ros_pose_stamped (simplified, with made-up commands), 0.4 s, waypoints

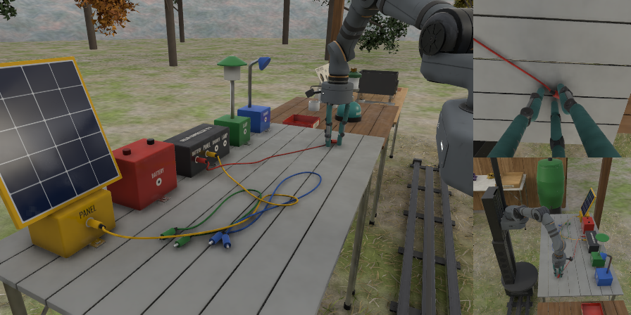R 427 -472 817, 0 0 -100, 70 -72 0, 34. Base. Camera 217 681 1195, 42 -83 -36, -89 -45 0
pose: {position: {x: 0.4270, y: -0.4719, z: 0.8166}, orientation: {x: -0.927, y: -0.375, z: 0.001, w: 0.002}}
gripper: {position: 0.0343}
base: {forward: 0.0000, left: 0.0000, turn_left: 0.000}

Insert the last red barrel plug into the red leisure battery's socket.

pose: {position: {x: 0.4326, y: -0.4735, z: 0.8128}, orientation: {x: -0.958, y: -0.288, z: 0.000, w: 0.001}}
gripper: {position: 0.0004}
